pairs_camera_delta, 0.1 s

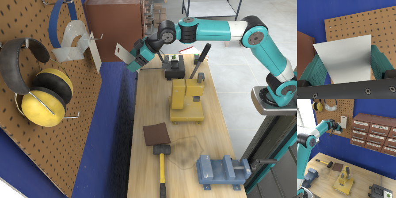R -66 -157 852, -72 47 51, -2 73 -69, 80. Camera 1090, -4 -69 -72

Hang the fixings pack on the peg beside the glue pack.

position x=-1 y=-14 z=-14 grip=-3
